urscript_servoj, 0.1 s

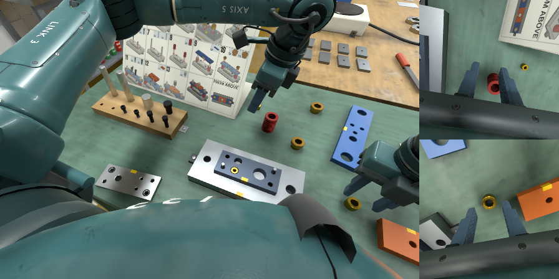R joints 94 55 -96 129 -90 86 -92, 347 -187 48, 0 0 -100, -23 -97 0, 41. L joints 99 18 -94 89 -86 100 -22, 466 73 101, 1 20 -98, 100 -3 0, 32. Torso joints 338. Base. Head 24 52. Camera 98 30 409, 56 25 -79, 41 -91 0
servoj([1.6384, 0.9544, -1.6706, 2.2538, -1.5733, 1.5093, -1.6086]) # right
rq_move(159) # right
servoj([1.7299, 0.3206, -1.6460, 1.5617, -1.4927, 1.7368, -0.3769]) # left
rq_move(181) # left
set_torso([0.338])
set_base([0.000, 0.000, 0.0000])
set_head([0.4197, 0.9091])

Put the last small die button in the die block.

servoj([1.6389, 0.9519, -1.6710, 2.2536, -1.5742, 1.5102, -1.6036]) # right
servoj([1.7012, 0.2357, -1.6617, 1.3270, -1.5353, 1.7103, -0.5299]) # left
set_base([0.000, 0.000, -0.0001])
